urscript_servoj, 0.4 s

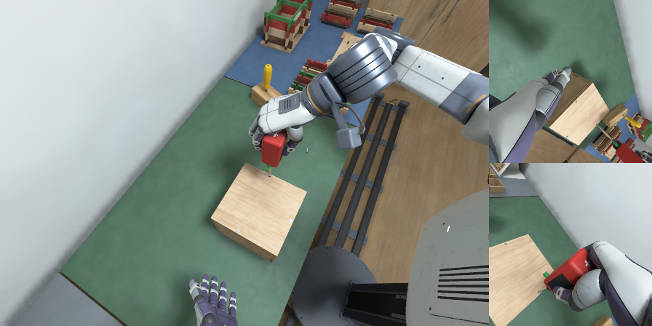R joints 73 39 -55 129 61 -97 53, 463 -84 346, 2 0 -100, 92 40 2, 34, tips 25 23 124, 20 74 125, 4 69 124, -12 65 122, -27 68 109. L joints 28 79 -36 132 92 -44 129, 436 170 284, 19 -97 -15, -36 -21 91, 30, tips 55 -104 75, 27 -144 97, 4 -154 102, -18 -145 97, -40 -123 85. Torso joints 799. Base. Camera 376 175 773, 26 -40 -88, -87 -49 -3
servoj([1.2799, 0.6730, -0.9646, 2.2441, 1.0623, -1.6846, 0.9310]) # right
rq_move(165) # right
set_thumb([0.025, 0.023, 0.124]) # right
set_index([0.020, 0.074, 0.125]) # right
set_middle([0.004, 0.069, 0.124]) # right
set_ring([-0.012, 0.065, 0.122]) # right
set_little([-0.027, 0.068, 0.109]) # right
servoj([0.4941, 1.3857, -0.6311, 2.3000, 1.6103, -0.7740, 2.2602]) # left
rq_move(175) # left
set_thumb([0.055, -0.104, 0.075]) # left
set_index([0.027, -0.144, 0.097]) # left
set_middle([0.004, -0.154, 0.102]) # left
set_ring([-0.018, -0.145, 0.097]) # left
set_little([-0.040, -0.123, 0.085]) # left
set_torso([0.799])
set_base([0.000, 0.000, 0.0000])

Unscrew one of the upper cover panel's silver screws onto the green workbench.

servoj([1.2634, 0.6791, -0.9758, 2.2372, 1.0564, -1.6718, 0.9151]) # right
rq_move(204) # right
set_thumb([0.020, 0.061, 0.108]) # right
set_index([0.020, 0.048, 0.118]) # right
set_middle([0.004, 0.060, 0.121]) # right
servoj([0.5012, 1.3740, -0.6315, 2.2930, 1.6075, -0.7864, 2.2628]) # left
rq_move(174) # left
set_thumb([0.056, -0.104, 0.075]) # left
set_middle([0.004, -0.153, 0.102]) # left
set_ring([-0.018, -0.145, 0.098]) # left
set_little([-0.040, -0.124, 0.084]) # left
set_base([0.000, 0.000, -0.0001])
